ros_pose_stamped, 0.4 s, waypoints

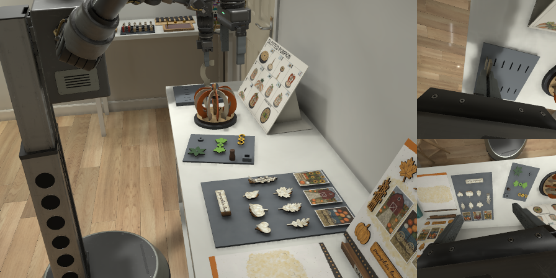R 454 -357 442, 0 0 -100, 0 100 0, 110. L 625 470 130, 0 0 -100, -15 -99 0, 3. Base. Camera 81 -1386 783, 25 84 -48, 96 -29 -2
right_pose: {position: {x: 0.4538, y: -0.3572, z: 0.4423}, orientation: {x: 0.000, y: -1.000, z: 0.000, w: 0.001}}
right_gripper: {position: 0.1100}
left_pose: {position: {x: 0.6252, y: 0.4705, z: 0.1302}, orientation: {x: 0.997, y: -0.076, z: 0.001, w: 0.001}}
left_gripper: {position: 0.0035}
base: {forward: 0.0000, left: 0.0000, turn_left: 0.000}

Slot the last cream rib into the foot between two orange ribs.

right_pose: {position: {x: 0.4533, y: -0.3576, z: 0.4424}, orientation: {x: 0.000, y: -1.000, z: 0.000, w: 0.000}}
left_pose: {position: {x: 0.6224, y: 0.4558, z: 0.2754}, orientation: {x: 0.992, y: -0.127, z: -0.001, w: -0.002}}
left_gripper: {position: 0.0005}
